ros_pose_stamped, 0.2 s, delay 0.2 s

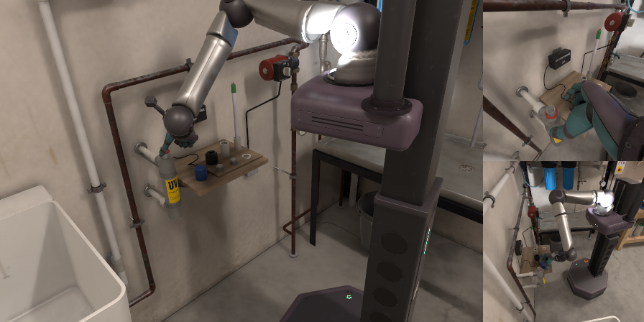R 580 134 166, 61 6 -79, 17 -98 5, 46, tips 15 4 126, 15 87 122, 6 44 75, -10 40 66, -22 39 60. Base. Camera -236 842 663, 54 -70 -47, -81 -58 -6
pose: {position: {x: 0.5804, y: 0.1339, z: 0.1664}, orientation: {x: -0.942, y: -0.087, z: -0.323, w: 0.005}}
gripper: {position: 0.0458}
thumb: {thumb_x: 0.0153, thumb_y: 0.0043, thumb_z: 0.1256}
index: {index_x: 0.0153, index_y: 0.0866, index_z: 0.1224}
middle: {middle_x: 0.0061, middle_y: 0.0437, middle_z: 0.0747}
ring: {ring_x: -0.0098, ring_y: 0.0400, ring_z: 0.0661}
little: {little_x: -0.0217, little_y: 0.0391, little_z: 0.0596}
base: {forward: 0.0000, left: 0.0000, turn_left: 0.000}

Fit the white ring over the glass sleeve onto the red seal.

pose: {position: {x: 0.5423, y: 0.0544, z: 0.1533}, orientation: {x: -0.963, y: -0.122, z: -0.238, w: 0.007}}
gripper: {position: 0.0315}
thumb: {thumb_x: 0.0154, thumb_y: 0.0152, thumb_z: 0.1088}
index: {index_x: 0.0163, index_y: 0.0765, index_z: 0.1076}
middle: {middle_x: 0.0063, middle_y: 0.0440, middle_z: 0.0748}
ring: {ring_x: -0.0096, ring_y: 0.0403, ring_z: 0.0661}
little: {little_x: -0.0211, little_y: 0.0386, little_z: 0.0600}
